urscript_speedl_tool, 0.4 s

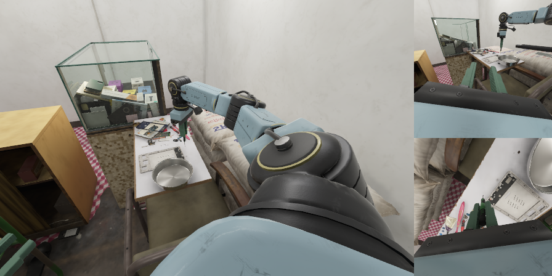R -103 429 662, -1 100 0, -37 0 -93, 12. L -363 362 165, 18 0 98, 95 26 -18, 30. Camera 1235, 0 57 82, 100 0 0

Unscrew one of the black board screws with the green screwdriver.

speedl(in_tool([0.000, 0.000, 0.008, 0.00, 0.00, 0.00]), a=5) # right
rq_move(254) # right
speedl(in_tool([0.000, 0.000, 0.000, 0.00, 0.00, 0.00]), a=5) # left
rq_move(184) # left
